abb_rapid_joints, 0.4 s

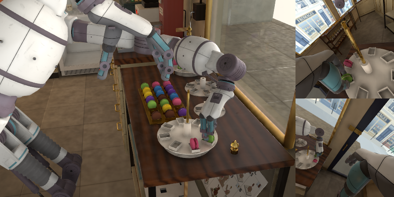R joints 57 80 23 114 86 -107 20, 503 -547 1302, -1 0 -100, 100 1 -1, 119, tips 21 -14 152, 30 130 154, 6 130 155. L joints 111 -7 -85 47 116 -78 -75, 752 -295 938, 1 0 -100, 56 83 0, 8, tips 22 -38 153, 24 -77 155, 9 -55 81. Torso joints 426. Base. Camera 532 -1166 1563, 0 88 -47, 100 -2 -4
T_ROB_R: MoveAbsJ [56.5,79.5,22.8,113.9,86.5,-107.1,20.3], vmax, fine, tool0;
T_ROB_R: g_MoveTo 119.0;
T_ROB_R: Set_thumb [21.3,-13.6,151.9];
T_ROB_R: Set_index [29.9,129.6,153.6];
T_ROB_R: Set_middle [5.8,130.3,154.5];
T_ROB_L: MoveAbsJ [110.9,-6.6,-84.8,47.1,115.9,-78.1,-74.8], vmax, fine, tool0;
T_ROB_L: g_MoveTo 8.4;
T_ROB_L: Set_thumb [21.8,-37.5,153.4];
T_ROB_L: Set_index [23.7,-77.2,155.1];
T_ROB_L: Set_middle [9.1,-55.4,80.9];
Set_torso [426.3];
Set_base [0.0,0.0,0.0];

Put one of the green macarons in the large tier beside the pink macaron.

T_ROB_R: Set_thumb [21.2,-13.5,151.9];
T_ROB_R: Set_index [30.0,129.5,153.6];
T_ROB_R: Set_middle [5.7,130.2,154.5];
T_ROB_L: g_MoveTo 16.6;
T_ROB_L: Set_thumb [21.6,-31.9,153.5];
T_ROB_L: Set_index [22.5,-83.0,155.2];
T_ROB_L: Set_middle [9.1,-55.5,81.0];
